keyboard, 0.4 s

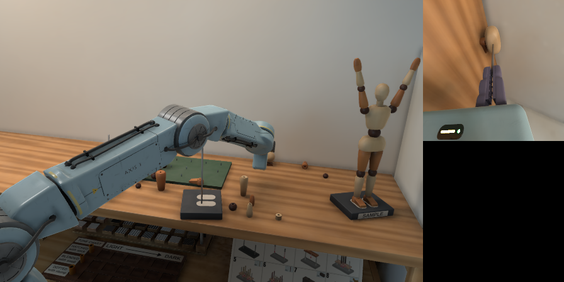R 187 440 1129, 21 51 83, 12 -86 50, 3. Camera 541, 1 34 94, 100 -2 0

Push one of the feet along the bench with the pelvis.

> a3 s12 x3
